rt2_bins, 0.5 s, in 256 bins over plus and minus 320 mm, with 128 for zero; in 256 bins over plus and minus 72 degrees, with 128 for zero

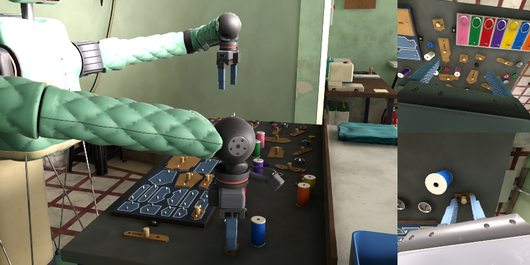R 911 -349 826, 0 0 -100, 35 -94 0, 30. L 643 354 1028, 0 0 -100, 0 100 0, 110. Camera 1152 -1035 1250, -40 88 -27, 91 41 -1

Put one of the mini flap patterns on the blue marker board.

0 128 128 128 128 128 128 254 128 128 128 128 128 128 0
